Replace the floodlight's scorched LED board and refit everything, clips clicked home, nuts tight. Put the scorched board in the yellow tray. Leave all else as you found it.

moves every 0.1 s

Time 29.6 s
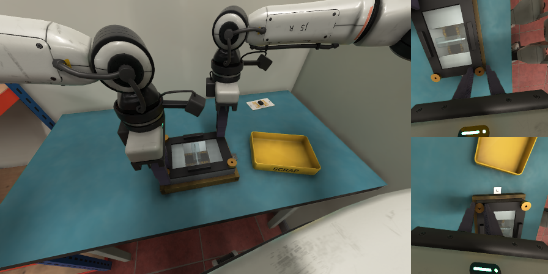C547 R514586337500600500510500400023e586513318 L478586300500600500507500400033e413504266

R500500500500446500500 L500500500500555500500e496512504
R500500500501446500500 L500500500500555500500
R499500500501445500500e500503501 L500501500500554500500
R500500500500445500500 L500501500500554500500
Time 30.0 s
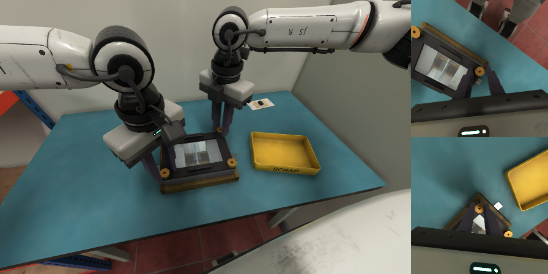C547 R514586337500600500580500440023e587516319 L478586300500600500431500427033e411510268

R500500500500446500500 L500500500500554500500
R500500500500446500500 L500500500499554500500e499508502
R499500500500445500500e499503501 L500500500500554500500
R499500500500445500500 L500500500500554500500
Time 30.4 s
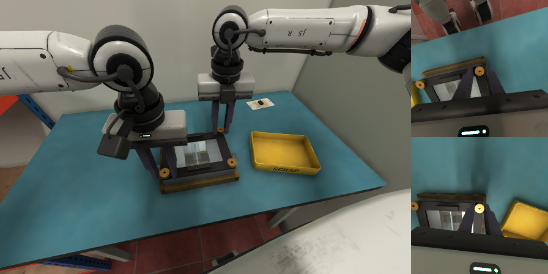C547 R514586337500600500598500518023e587518319 L478586300500600500400500501033e410514269

R499500500500446500500 L500500500500554500500
R500500500500449500510 L500500500500551500481
R500500500500467500500 L500500500500534500500
R499500500500486500500e499498500 L499500500500514500500
